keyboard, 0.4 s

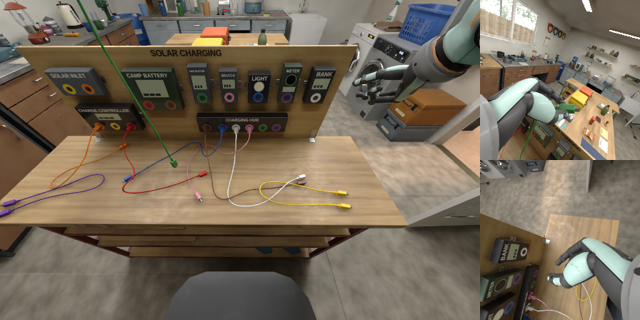R 269 173 353, -54 45 71, 64 77 0, 11, tips 13 23 105, 13 56 105, 5 36 62. L -193 -177 338, 53 40 75, 82 0 -58, 0, tips 9 -33 104, 14 -51 105, 6 -37 53. Base. Head 0 42. Camera 504, 0 76 65, 100 0 0

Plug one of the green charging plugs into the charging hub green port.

R> a1 L> a2 B 0 -18 -0.1
